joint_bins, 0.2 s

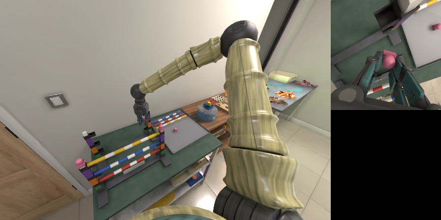R joints 136 35 35 113 -64 -58 -89, 692 -207 247, 4 -3 -100, -62 -78 0, 26. Torso joints 678. Base. Camera 126 -45 744, 71 -42 -57, -51 -86 0

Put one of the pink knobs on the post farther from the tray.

128 113 135 124 140 128 154 34 129 128 128 128
